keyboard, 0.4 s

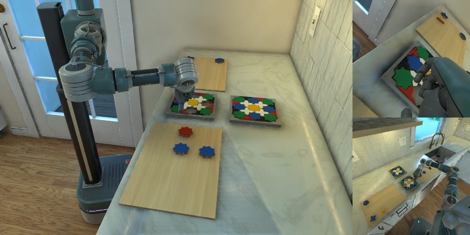R 10 553 864, 0 100 0, -2 0 100, 30, tips 16 16 108, 16 79 107, 6 43 73, -10 41 63, -22 39 57. Base. Camera 610, -1 57 82, 100 1 0

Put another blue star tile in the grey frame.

> f1 s96 e10 middle 0 1 1 ring 0 0 1 little 0 0 1
